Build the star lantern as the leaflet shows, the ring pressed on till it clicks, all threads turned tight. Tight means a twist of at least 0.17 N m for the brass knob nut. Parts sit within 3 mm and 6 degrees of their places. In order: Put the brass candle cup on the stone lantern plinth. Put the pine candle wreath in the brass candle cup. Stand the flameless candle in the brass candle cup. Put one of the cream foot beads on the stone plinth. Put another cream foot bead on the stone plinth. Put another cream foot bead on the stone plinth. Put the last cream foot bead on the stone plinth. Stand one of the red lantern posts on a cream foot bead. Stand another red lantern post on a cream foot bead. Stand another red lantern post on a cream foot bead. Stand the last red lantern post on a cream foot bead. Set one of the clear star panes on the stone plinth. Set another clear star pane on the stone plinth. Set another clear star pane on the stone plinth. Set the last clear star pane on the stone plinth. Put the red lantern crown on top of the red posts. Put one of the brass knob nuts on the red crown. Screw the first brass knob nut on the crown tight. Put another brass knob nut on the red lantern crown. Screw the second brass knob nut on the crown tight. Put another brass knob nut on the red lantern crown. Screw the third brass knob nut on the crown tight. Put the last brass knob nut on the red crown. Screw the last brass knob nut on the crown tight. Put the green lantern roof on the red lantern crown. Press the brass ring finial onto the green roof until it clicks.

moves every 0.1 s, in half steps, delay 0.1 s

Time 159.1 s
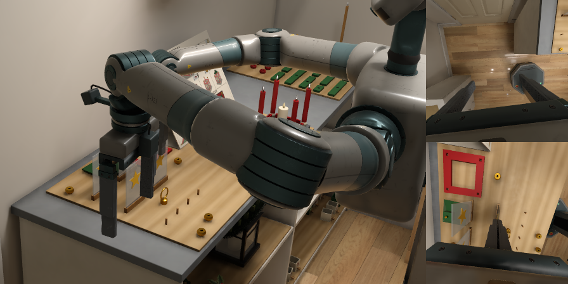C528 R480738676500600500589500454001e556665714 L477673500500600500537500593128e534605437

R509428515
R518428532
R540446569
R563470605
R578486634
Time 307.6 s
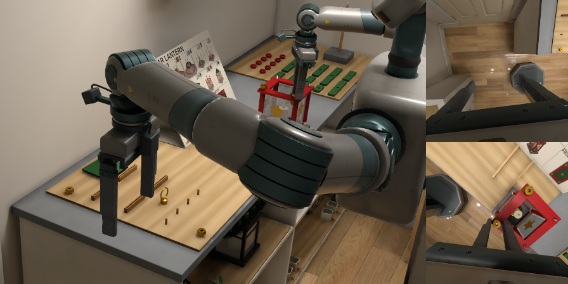C528 R585721758500600500474500596032e666649734 L477673501500600500537500593128e534606437

R502498497502360501500
R501498498500354500500
R501498498500354500500
R501498498500354500500
R501498498500354500500
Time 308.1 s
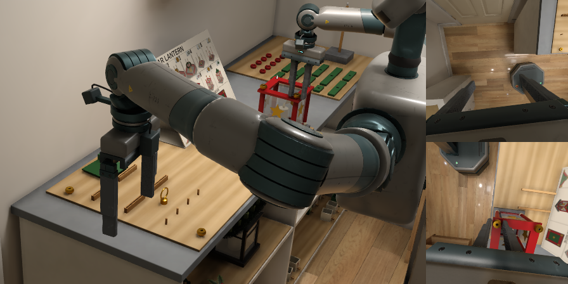C528 R585721758500600500404500528032e666648734 L477673501500600500537500593128e534606437

R503498500500352500500
R503498500500352500500
R501498498500354500500e499504502
R501498498500354500500
R502498497500354500500
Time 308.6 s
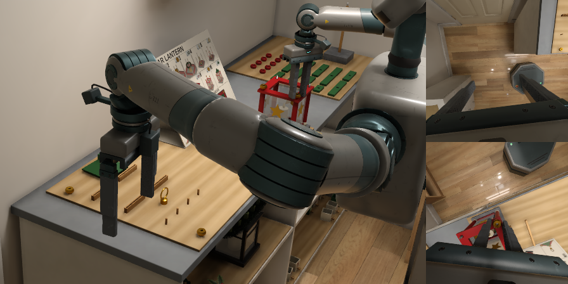C528 R585722758501600500428500431032e666648734 L477673501500600500537500593128e534606437

R501498498499354502500
R501498498499354502500
R503498500500354500500
R503498500500352500500
R501498498500352500500
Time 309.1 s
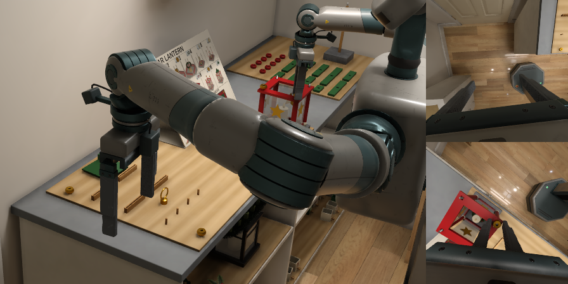C528 R585722758500600500524500403032e666648734 L477673501500600500537500593128e534606437

R501498498500354500500e499506502 Le497498500
R501498498500354500500
R501498498500352500500
R501498498500348500500
R501498498500352500500
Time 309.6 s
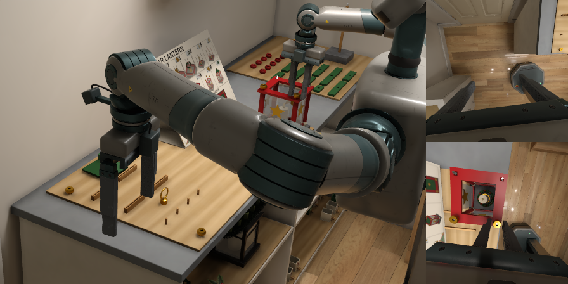C528 R585721758500600500596500472032e666648734 L477673501500600500537500593128e534606437

R501498498500360500500
R501498498500400500500
R501498498500444500486
hold
hold
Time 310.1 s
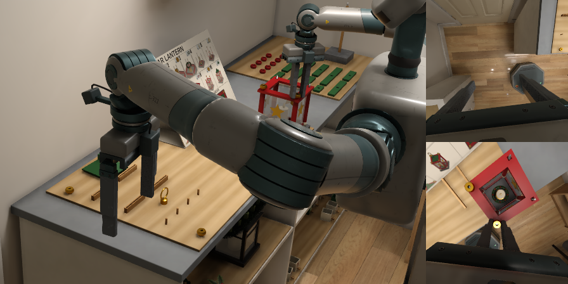C528 R585721758500600500593500536023e666648734 L477673501500600500537500593128e534606437

hold
R501498498500508500493
R501498498500548500504
R501498498500594500500
R501498498500630500500
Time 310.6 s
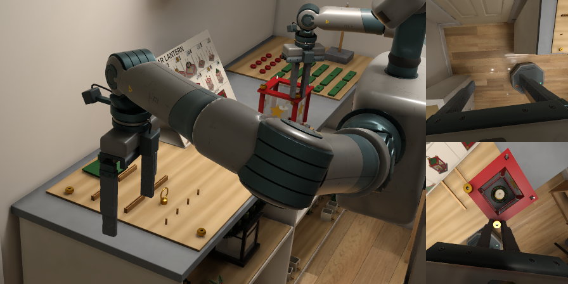C528 R585721758500600500599500516023e666648734 L477673501500600500537500593128e534606437

R501498498500644500500
R501498498500648500500e499506502
R501498498500648500500
R501498498500648500500
R501498498500648500500
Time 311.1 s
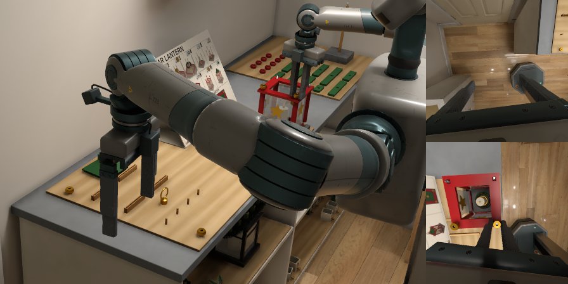C528 R585722758500600500564500423023e666649734 L477673501500600500537500593128e534606437

R501498498500648500500
R501498498500648500500
R501498498500650500500
R501498498500650500500
R501498498500650500500
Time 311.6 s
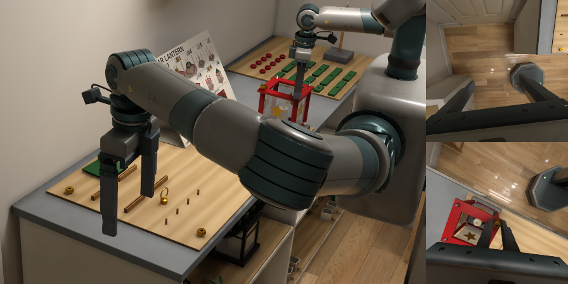C528 R585722758500600500464500407023e666648734 L477673501500600500537500593128e534606437

R501498498500648500500
R501498498500648500500
R501498498500648500500e500506500 Le497498500
R501498498500650500500
R501498498500652500500
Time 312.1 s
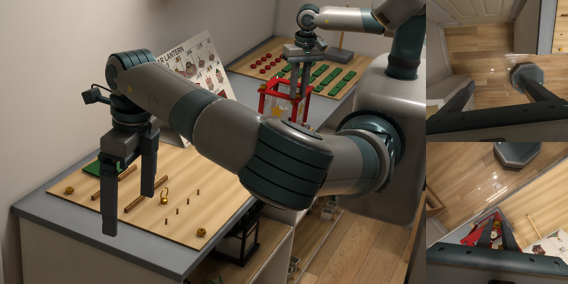C528 R585722758500600499401500483024e666648734 L477673501500600500537500593128e534606437

R501498498500656500500
R501498498501652498500
R501498498501650498500
R501498498500644500500
R501498498500604500500
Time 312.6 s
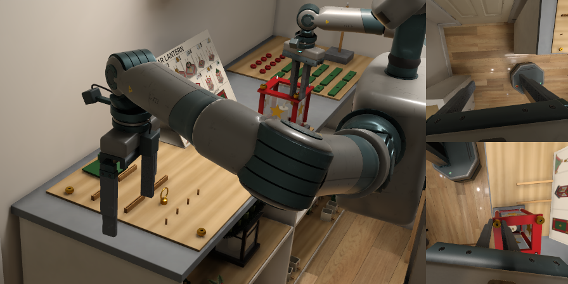C528 R585722758500600500439500579024e666648734 L477673501500600500537500593128e534606437

hold
R501498498500520500500
hold
hold
hold
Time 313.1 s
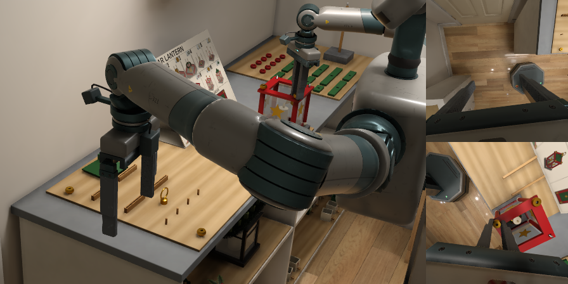C528 R585722758500600500459500591022e666648734 L477673501500600500537500593128e534606437

R503498500500522500500
R503498500500538500500
R503498500500538500500
hold
hold
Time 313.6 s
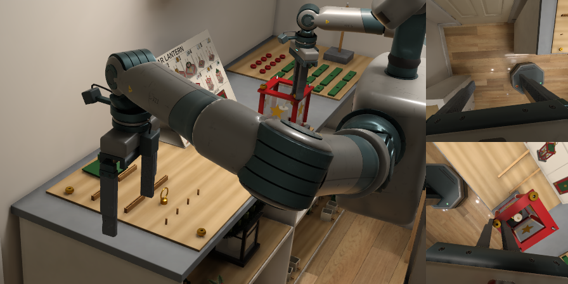C528 R585722758500600500475500597023e666648734 L477673501500600500537500593128e534606437

hold
hold
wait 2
R501498498500502500510
R501498498500502500509
hold
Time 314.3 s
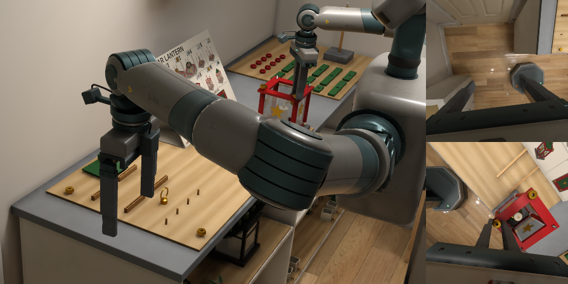C528 R585722758500600500477500597032e666648734 L477673501500600500537500593128e534606437

hold
R501484496
R499456492500498500500
R488436470500490500500
R468434434502478501500
R449458397500468500505
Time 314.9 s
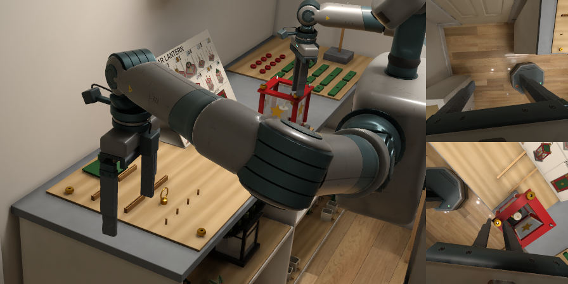C528 R583714754500600500473500596032e666648734 L477673501500600500537500593128e534606437

R436494374500460500500
R433522364500456500500
R431540360500456500500
R431544360499456502500
R433544359497456500500
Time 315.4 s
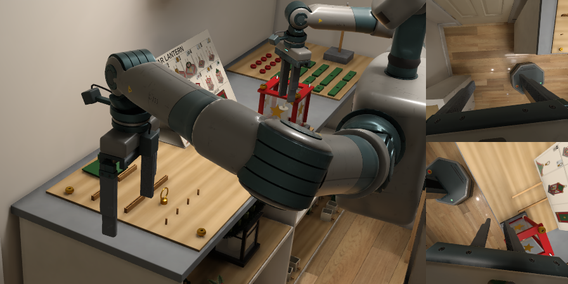C528 R571716730500600501448499585037e653650738 L477673501500600500537500593128e534606437

R433544359497454500500e389524522
R431544358497454500500e377528518
R430544359499454502500
R431544360499456502500
R431544360500456500500
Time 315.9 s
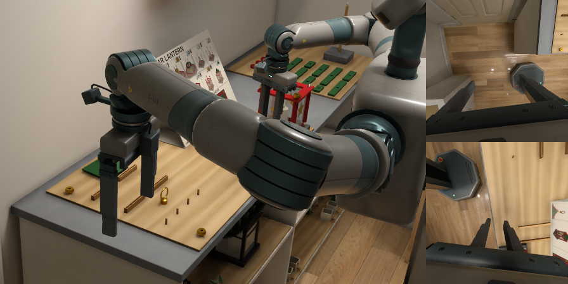C528 R556725701500600500423500564037e628657741 L477673501500600500537500593128e534606437

R431544360498456499500
R431544360498454499500e332544471
R431544360499454502500
R431544360499454502500
R431544360499456502500
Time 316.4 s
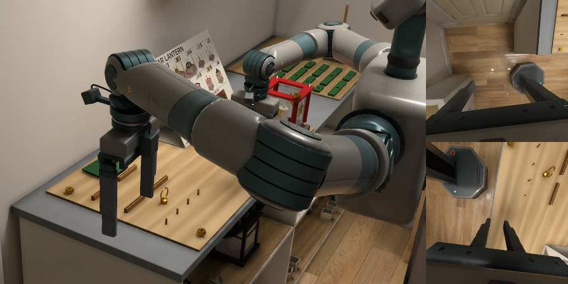C528 R541735673501600500407500537037e593667735 L477673501500600500537500593128e534606437

R433544362499456502500
R433542362499456502500e354544411
R433544362499456502500e359540401
R431544360499456502500e369536395
R433542364499456502500e381536389
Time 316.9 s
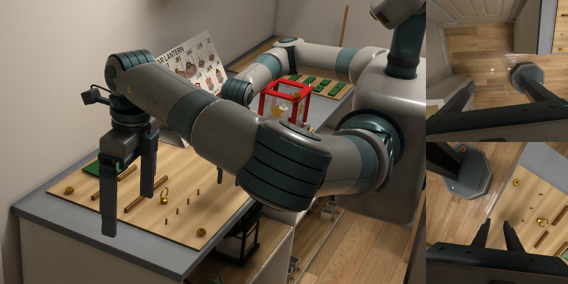C528 R526745644501600500400501505037e562676716 L477673500500600500537500593128e534607437

R437540370499458502500e395532391
R445534389499464502500e417526405
R458526414499472502500e437518421
R475516445499482502500
R488508473499490502500
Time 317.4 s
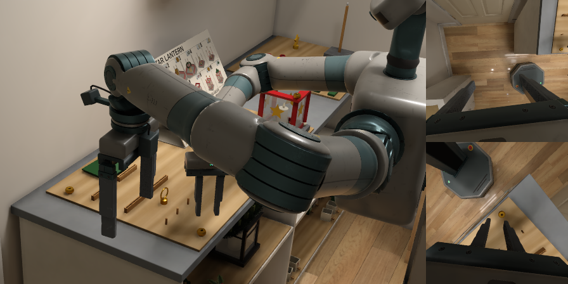C528 R514752620501600500402501479037e545681697 L477673500500600500537500593128e534606437

hold
hold
hold
hold
hold
